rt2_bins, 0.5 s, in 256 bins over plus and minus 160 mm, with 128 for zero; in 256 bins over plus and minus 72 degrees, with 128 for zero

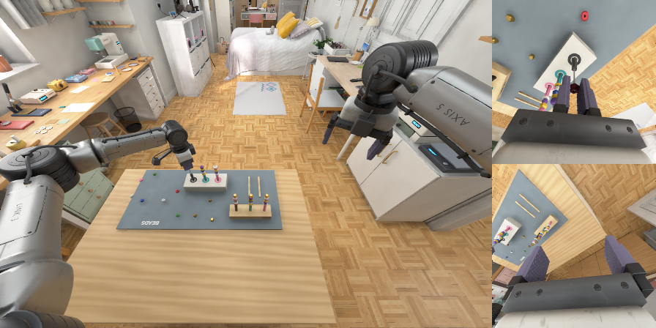R 624 -13 431, 0 0 -100, 0 -100 0, 94. L 492 507 165, 0 0 -100, 47 88 0, 15. Base. Camera 227 41 704, 56 35 -75, 53 -85 0

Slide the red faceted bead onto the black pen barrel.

0 128 128 128 128 128 128 0 129 128 92 128 127 128 178 128 128 128
